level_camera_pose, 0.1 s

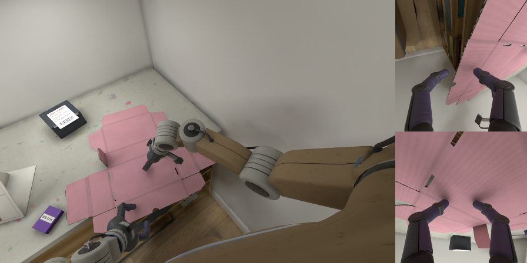R -170 635 369, -38 90 21, -44 3 -90, 47, tips 0 -33 146, 0 31 147. L -183 645 171, 8 80 60, -64 -42 64, 48, tips 0 33 146, 0 -32 147. Base. Head -27 52. Camera 655, 0 79 62, 100 0 0
R458659342462590521456503410047t500500500i500500500 L454661293508580560436458564048t500500500i500500500 B500500500 E500500

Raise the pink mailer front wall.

R458662342465591524455506411055i500506504 L452662297504580560436456563049i500499500
